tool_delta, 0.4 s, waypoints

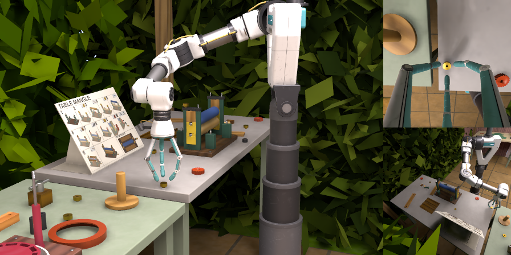R -103 594 1739, 0 100 0, 78 0 62, 40, tips 0 -26 200, 23 13 199, -23 13 200. Base. Camera 634, 0 24 97, 100 1 0

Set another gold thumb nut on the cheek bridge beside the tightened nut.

R499499524i500500500m500500500 B500500500
